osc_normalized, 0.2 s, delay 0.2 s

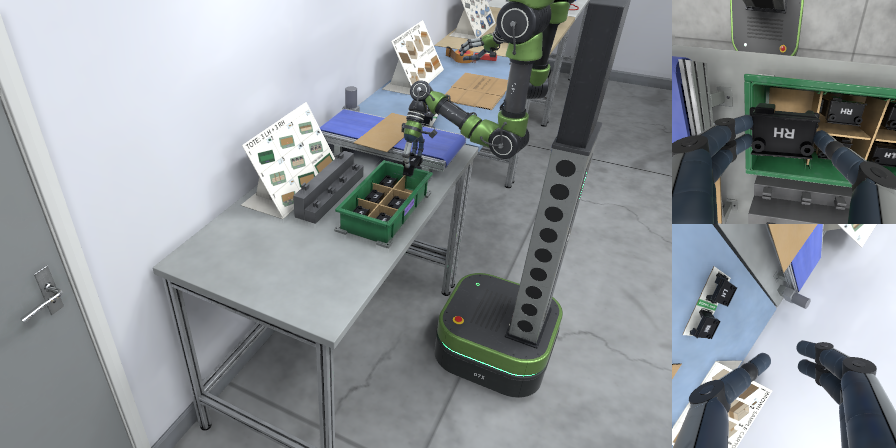R 455 -483 1196, 83 30 -47, 22 61 76, 28, tips 0 -23 146, 12 22 146, -12 22 146. L 389 218 1037, -1 -7 -100, -1 100 -7, 65, tips 0 41 145, 12 -41 146, -12 -41 147. Base. Camera -273 1915 2032, 41 -70 -58, -87 -50 -1

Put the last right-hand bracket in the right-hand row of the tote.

[-0.002, -0.003, 0.000, 0.000, 0.000, 0.000, 0.55, 0.000, 0.000, 0.000, 0.000, 0.000, 0.000, 0.000, 0.000, 0.000, -0.009, 0.003, -0.153, -0.003, -0.005, -0.007, 0.20, 0.000, 0.000, 0.000, 0.000, 0.000, 0.000, 0.000, 0.000, 0.000, 0.000, 0.000, 0.000]
